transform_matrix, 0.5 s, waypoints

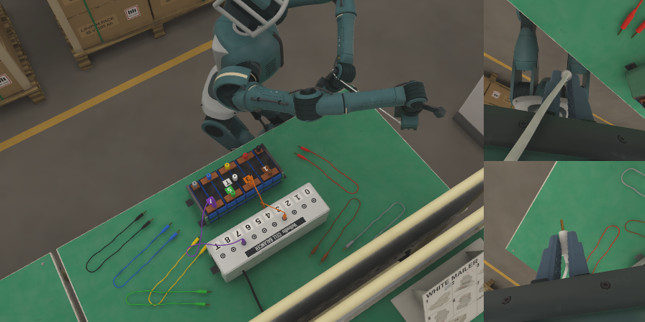R 621 -222 340, 13 18 -97, 10 -98 -17, 10. L 315 -78 187, -38 5 -92, -19 -98 3, 10. Base. Camera 344 -1117 1617, -15 44 -88, 97 24 -4
right matrix: 0.985 0.105 0.134 0.621 0.079 -0.980 0.182 -0.222 0.151 -0.169 -0.974 0.340; gripper: 0.010
left matrix: 0.905 -0.193 -0.379 0.315 -0.188 -0.981 0.050 -0.078 -0.382 0.026 -0.924 0.187; gripper: 0.010
base: 0.000 0.000 0.000

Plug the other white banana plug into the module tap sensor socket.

right matrix: 0.982 0.116 0.146 0.625 0.089 -0.980 0.178 -0.224 0.164 -0.162 -0.973 0.339; gripper: 0.000
left matrix: 0.899 -0.189 -0.395 0.315 -0.188 -0.981 0.042 -0.078 -0.396 0.037 -0.918 0.186; gripper: 0.000
base: 0.024 0.001 -0.190
